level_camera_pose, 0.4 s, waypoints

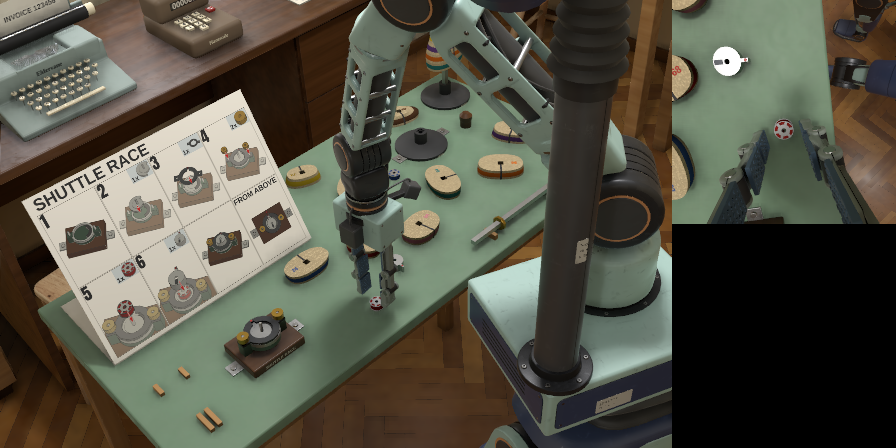R -30 997 1006, 0 100 0, 74 0 -68, 39. Base. Camera 1042, -6 65 76, 100 10 0
R493749501500600500574500432039 B500500500

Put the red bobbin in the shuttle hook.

R493754502500600500574500432039
